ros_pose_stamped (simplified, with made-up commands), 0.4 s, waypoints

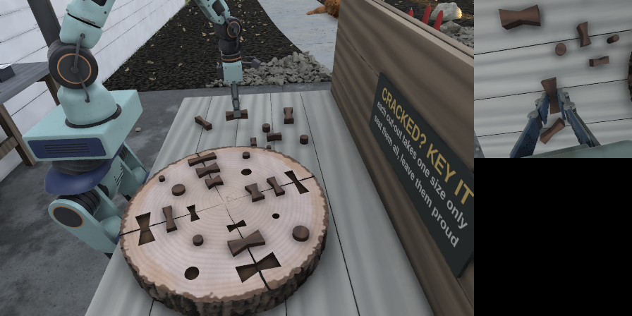R 406 251 74, 1 1 -100, 12 -99 -1, 21. Base. Camera 501 -721 574, -9 80 -59, 100 5 -8
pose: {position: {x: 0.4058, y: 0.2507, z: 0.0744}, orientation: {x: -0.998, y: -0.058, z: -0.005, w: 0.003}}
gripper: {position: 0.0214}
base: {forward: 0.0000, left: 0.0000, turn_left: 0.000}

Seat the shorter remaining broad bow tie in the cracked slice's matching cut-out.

pose: {position: {x: 0.4143, y: 0.1055, z: 0.1172}, orientation: {x: -0.995, y: -0.095, z: -0.003, w: 0.002}}
gripper: {position: 0.0000}
base: {forward: -0.0001, left: 0.0000, turn_left: 0.000}
